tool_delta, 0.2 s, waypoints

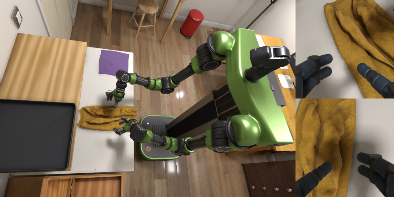R 29 1144 460, -33 93 -15, -30 4 95, 40, tips 0 -29 145, 12 28 147, -12 29 147. L 93 1135 291, -57 82 10, 48 24 84, 40, tips 0 29 146, 12 -28 147, -12 -28 147. Base. Camera 2041, 23 89 40, 97 -25 0

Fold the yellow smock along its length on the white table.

R531510513500502498501t500500500i500500500m500500500 L530474529498499495501t500500500i500500500m500500500 B500500500
